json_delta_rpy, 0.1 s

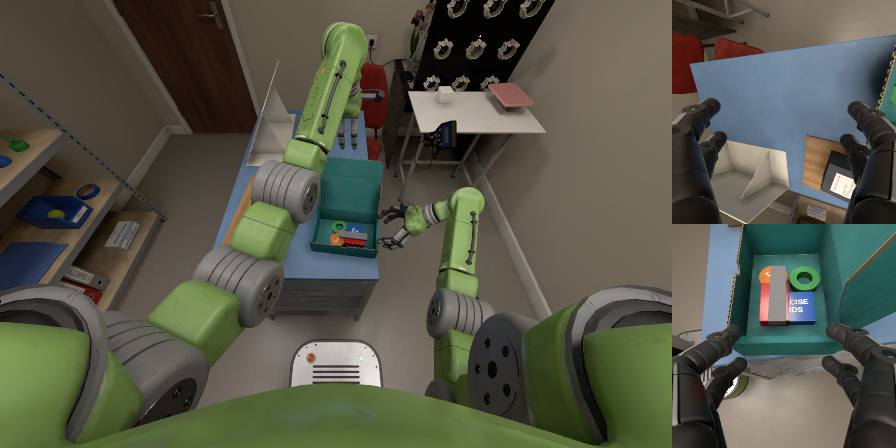R 493 -162 928, 9 70 -71, 99 -12 0, 80, tips 18 -48 147, 18 48 147, -18 47 146, -18 -48 147. L 733 -45 1160, 40 -12 -91, -91 12 -41, 120, tips 19 68 146, 18 -68 147, -18 -68 146, -18 68 147. Base. Head 0 57. Camera 105 -1 1577, 54 0 -84, 0 -100 0

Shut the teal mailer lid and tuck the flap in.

{"right": {"position": {"x": -0.8, "y": -2.0, "z": -8.1}}}
